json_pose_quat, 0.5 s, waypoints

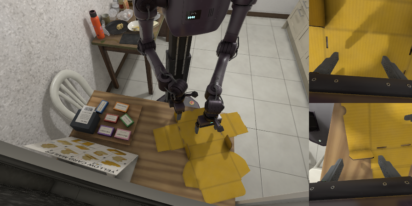R 349 -135 84, 4 0 -100, 100 2 4, 80. L 471 6 42, 11 1 -99, 2 -100 -1, 100. Base. Camera 804 -309 906, -55 6 -83, 18 98 -5
{"right": {"position": [0.349, -0.135, 0.084], "rotation": [0.013, 0.701, 0.713, 0.012], "gripper": 0.080}, "left": {"position": [0.471, 0.006, 0.042], "rotation": [0.004, -0.999, -0.011, -0.053], "gripper": 0.100}, "base": [0.000, 0.000, 0.000]}

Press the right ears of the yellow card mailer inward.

{"right": {"position": [0.349, -0.135, 0.059], "rotation": [0.012, 0.699, 0.715, 0.011]}, "left": {"position": [0.471, 0.005, 0.042]}}
